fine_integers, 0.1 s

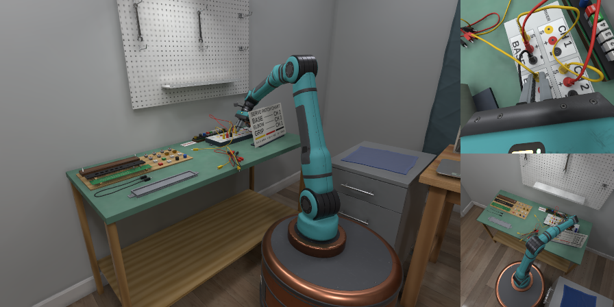R 742 -170 818, 8 56 -82, 99 -14 0, 10. Base. Camera -418 1000 1252, 68 -65 -34, -70 -72 -2
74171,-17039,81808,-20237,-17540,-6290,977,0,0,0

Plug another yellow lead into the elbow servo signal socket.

74141,-17021,80994,-20242,-17538,-6283,0,11,1,0
